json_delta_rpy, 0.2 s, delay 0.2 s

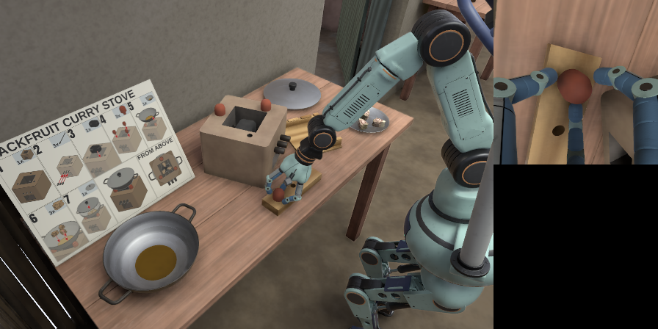R 421 225 51, 33 22 -92, 86 -47 20, 47, tips 0 -32 146, 27 16 147, -27 16 147. Base. Camera 117 963 899, 37 -64 -68, -87 -50 0

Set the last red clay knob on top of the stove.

{"arm": {"grip": 0.25, "thumb": {"thumb_x": 0.0, "thumb_y": 2.5, "thumb_z": 0.0}, "index": {"index_x": -2.6, "index_y": -1.5, "index_z": 0.0}, "middle": {"middle_x": 2.6, "middle_y": -1.5, "middle_z": 0.0}}}
